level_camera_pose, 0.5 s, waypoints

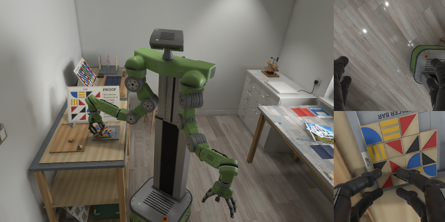R -464 1026 1412, 7 100 -5, 99 -8 -8, 22, tips 18 -19 147, 18 19 146, -18 19 146, -18 -19 147. L 306 953 745, 0 100 0, -84 0 54, 126, tips 18 74 147, 18 -74 147, -18 -74 147, -18 74 147. Base. Camera 1094, 3 50 86, 100 -5 0
R384756603507600495599492492022t500500500i500500500m500500500r500500500 L577738436500600500416500554126t500500500i500500500m500500500r500500500 B500500500

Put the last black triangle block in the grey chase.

R372755591507599489597495523022
